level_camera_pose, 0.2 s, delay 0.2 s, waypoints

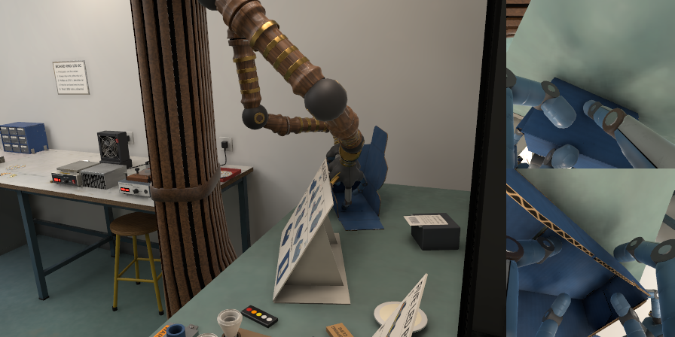R 313 573 1622, -3 84 54, -5 -54 84, 99, tips 0 -63 180, 52 2 178, 0 55 179, -56 0 179. L 350 592 1791, -8 82 -57, 37 56 75, 17, tips 0 0 179, 34 0 132, -2 -37 131, -101 0 179. Base. Camera 629, -1 27 96, 100 5 0
R578643655497584554495446584099t500500500i500500500m500500500r500500500 L588648698492582443537556575017t500500500i500500500m500500500r500500500 B500500500

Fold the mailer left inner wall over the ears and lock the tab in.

R577626655497584555495445584093t500507498i503498501 L587649697490583445537554576015t500499499i499500501m502501503r509500501
